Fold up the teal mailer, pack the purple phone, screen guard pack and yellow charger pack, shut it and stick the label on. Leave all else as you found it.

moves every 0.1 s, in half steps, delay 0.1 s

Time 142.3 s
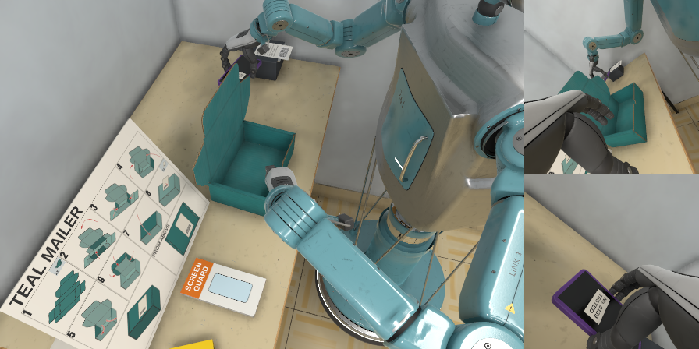C552 R481680489499600500410499543068t515506625i521589626m504589626e563666506 L505660358496598517516517403080t515501624i521405625m504406625e560627278

R500466500e505468480 L500468500501500498500e504492518
R500482500501500498500e508480479 L500482500e505502516
Re504494487 Le503510513
hold
L498500499
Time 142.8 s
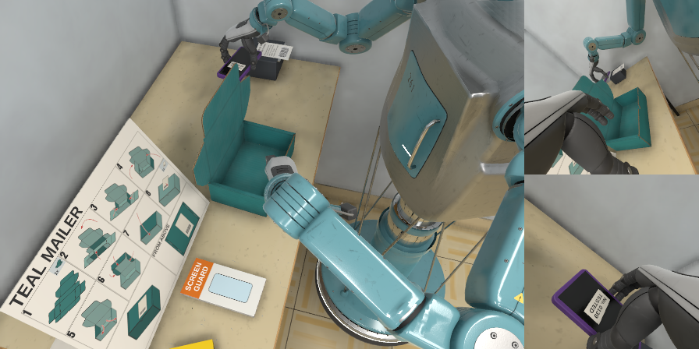C552 R482674489500600500410500543068t515506625i521589626m504589626e564660501 L505653358497598517516518403080t515501624i521405625m504406625e561627282

hold
hold
B499502496
B499507485
B499513470
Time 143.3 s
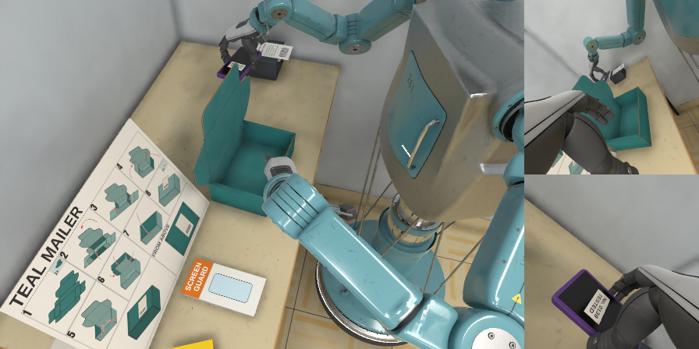C552 R482674489500600500410500543068t515506625i521589626m504589626e564660501 L505653358497598517516517403080t515501624i521405625m504406625e561627282

R501498498 B499518456
B499523445
B499527436
B499529430
B499530428
